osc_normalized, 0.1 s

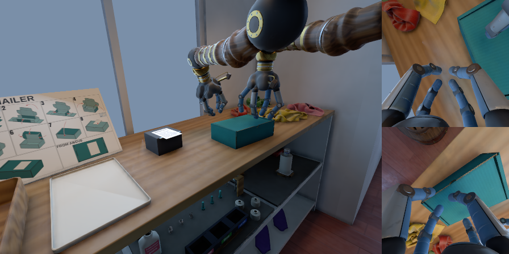R 557 -146 118, 10 -4 -99, 98 15 9, 115, tips 0 -48 179, 24 -1 181, 0 87 179, -20 -1 179. L 769 -76 114, 15 -45 -88, -94 -34 2, 32, tips 0 25 179, 26 0 179, 0 -26 179, -26 0 179. Base. Camera 86 498 305, 81 -50 -30, -54 -84 -6

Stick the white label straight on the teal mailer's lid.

[0.031, -0.092, 0.015, -0.015, -0.037, 0.099, -0.18, 0.000, 0.000, 0.000, 0.000, 0.000, 0.000, 0.000, 0.000, 0.000, 0.000, 0.000, 0.000, -0.035, 0.086, 0.038, 0.055, -0.081, 0.014, 0.68, 0.000, 0.000, 0.000, 0.000, 0.000, 0.000, 0.000, 0.000, 0.000, 0.000, 0.000, 0.000, 0.000, 0.000, 0.000]
